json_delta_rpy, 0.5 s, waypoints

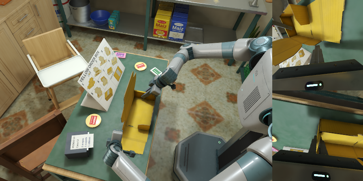R 625 -94 49, 50 0 -87, -1 100 0, 9. L 708 198 54, 18 -71 -68, -1 69 -72, 0. Base. Camera 524 606 1004, 13 -60 -79, -97 -24 2

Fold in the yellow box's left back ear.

{"right": {"position": {"x": -0.5, "y": 0.6, "z": 0.9}, "rotation": {"roll": -0.1, "pitch": -0.1, "yaw": 0.0}, "grip": 0.00}, "left": {"position": {"x": -64.4, "y": -58.4, "z": 1.8}, "rotation": {"roll": 6.8, "pitch": -6.2, "yaw": 5.4}}, "base": {"forward": 0.0, "left": -0.1, "turn_left": 0.0}}
